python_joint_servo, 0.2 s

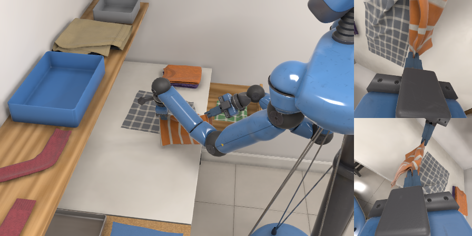R joints -20 -6 127 17 -64 -62, 502 1 956, 67 52 -53, 73 -33 60, 3. L joints -4 34 83 18 -104 -138, 657 114 936, 19 -31 -93, -49 79 -36, 4. Torso joints 646. Base. Camera -314 1234 2083, 49 -62 -62, -77 -64 2
right.servo_j([-0.352, -0.109, 2.208, 0.294, -1.120, -1.087])
right.gripper.move(0.003)
left.servo_j([-0.062, 0.600, 1.447, 0.308, -1.812, -2.413])
left.gripper.move(0.004)
torso.move(0.646)
base.move(0.000, 0.000, 0.000)

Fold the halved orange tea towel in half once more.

right.servo_j([-0.359, -0.115, 2.205, 0.292, -1.111, -1.113])
right.gripper.move(0.000)
left.servo_j([-0.033, 0.558, 1.486, 0.377, -1.765, -2.426])
left.gripper.move(0.000)
